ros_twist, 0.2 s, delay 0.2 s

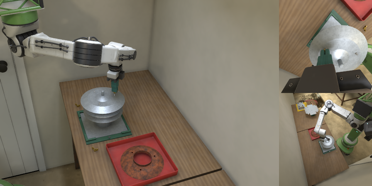R 686 -171 216, 0 0 -100, -85 -53 0, 2. Base. Camera 5 -1142 1044, 54 61 -58, 78 -63 6

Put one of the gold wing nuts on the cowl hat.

twist: {linear: {x: 0.002, y: -0.003, z: -0.019}, angular: {x: 0.00, y: 0.00, z: 0.00}}
gripper: {position: 0.000}
cmd_vel: {linear: {x: 0.000, y: 0.000}, angular: {z: 0.00}}
